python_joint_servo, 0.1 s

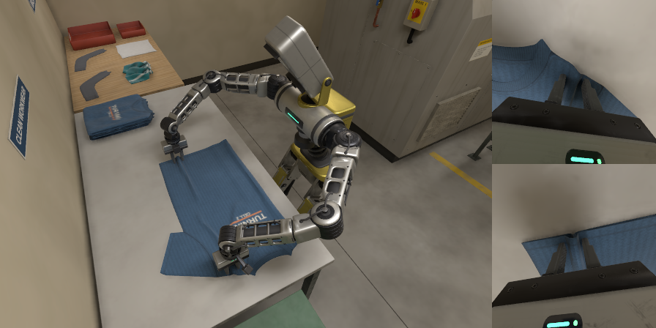R joints 89 45 -111 71 -83 70 114, 527 -327 15, 0 0 -100, -100 0 0, 31. L joints 85 44 -103 74 91 -73 -60, 526 290 14, 0 0 -100, 100 0 0, 31. Torso joints 378. Base. Camera 670 699 973, -31 -63 -71, -89 46 -1
right.servo_j([1.555, 0.793, -1.932, 1.235, -1.450, 1.215, 1.992])
right.gripper.move(0.031)
left.servo_j([1.476, 0.760, -1.790, 1.284, 1.587, -1.278, -1.045])
left.gripper.move(0.031)
torso.move(0.378)
base.move(0.000, 0.000, 0.000)

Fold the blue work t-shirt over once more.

right.servo_j([1.553, 0.812, -1.926, 1.264, -1.465, 1.215, 2.006])
right.gripper.move(0.026)
left.servo_j([1.477, 0.774, -1.793, 1.311, 1.581, -1.274, -1.032])
left.gripper.move(0.025)
torso.move(0.376)
